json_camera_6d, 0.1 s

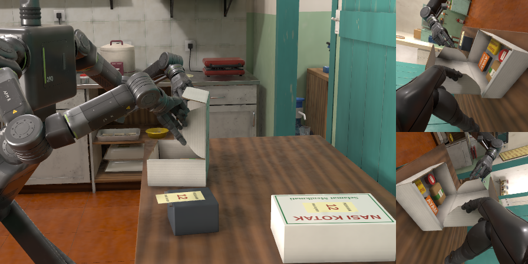R -44 2 1521, 58 73 36, -6 -40 91, 96, tips 15 -12 123, 24 106 124, 6 107 125, -10 40 66, -22 39 59. L -22 -77 1840, 56 83 -5, 18 -7 98, 96, tips 15 12 123, 24 -106 124, 7 -107 125, -10 -40 66, -22 -39 59. Base. Camera 543, -1 -97 -24
{"right": {"position": [-0.044, 0.002, 1.521], "rotation": [-0.811, 0.552, 0.193, -0.057, -0.403, 0.913], "gripper": 0.096, "thumb": [0.015, -0.012, 0.123], "index": [0.024, 0.106, 0.124], "middle": [0.006, 0.107, 0.125], "ring": [-0.010, 0.040, 0.066], "little": [-0.022, 0.039, 0.059]}, "left": {"position": [-0.022, -0.077, 1.840], "rotation": [-0.810, 0.555, 0.190, 0.184, -0.067, 0.981], "gripper": 0.096, "thumb": [0.015, 0.012, 0.123], "index": [0.024, -0.106, 0.124], "middle": [0.007, -0.107, 0.125], "ring": [-0.010, -0.040, 0.066], "little": [-0.022, -0.039, 0.059]}, "base": [0.000, 0.000, 0.000]}

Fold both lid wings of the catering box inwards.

{"right": {"position": [-0.044, 0.002, 1.521], "rotation": [-0.811, 0.553, 0.192, -0.057, -0.401, 0.914], "gripper": 0.096, "thumb": [0.015, -0.013, 0.123], "index": [0.024, 0.106, 0.124], "middle": [0.006, 0.108, 0.125], "ring": [-0.010, 0.040, 0.066], "little": [-0.022, 0.039, 0.060]}, "left": {"position": [-0.022, -0.076, 1.840], "rotation": [-0.810, 0.555, 0.190, 0.184, -0.067, 0.981], "gripper": 0.096, "thumb": [0.015, 0.013, 0.123], "index": [0.024, -0.106, 0.124], "middle": [0.007, -0.108, 0.125], "ring": [-0.010, -0.040, 0.066], "little": [-0.022, -0.039, 0.059]}, "base": [0.000, 0.000, 0.000]}
